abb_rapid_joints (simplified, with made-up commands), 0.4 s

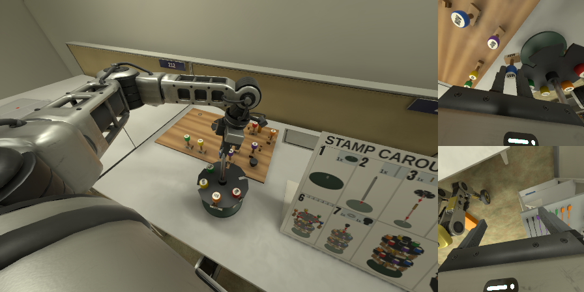R joints 105 33 64 108 72 102 34, 57 -572 282, 0 0 -100, 0 -100 0, 110. L joints 84 43 -89 106 -93 103 5, 400 204 121, -13 21 -97, -86 -52 0, 22. Torso joints 350. Base. Head 31 45. Camera 109 43 476, 61 37 -70, 52 -85 0
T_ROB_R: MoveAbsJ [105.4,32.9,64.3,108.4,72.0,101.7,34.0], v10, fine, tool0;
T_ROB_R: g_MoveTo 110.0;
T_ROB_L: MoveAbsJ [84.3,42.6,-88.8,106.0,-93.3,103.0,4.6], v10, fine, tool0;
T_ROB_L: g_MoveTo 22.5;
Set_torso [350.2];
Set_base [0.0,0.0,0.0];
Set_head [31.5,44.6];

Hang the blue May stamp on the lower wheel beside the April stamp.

T_ROB_L: MoveAbsJ [84.6,38.0,-88.9,104.5,-92.3,103.0,9.5], v80, fine, tool0;
T_ROB_L: g_MoveTo 0.3;
Set_head [31.4,44.6];
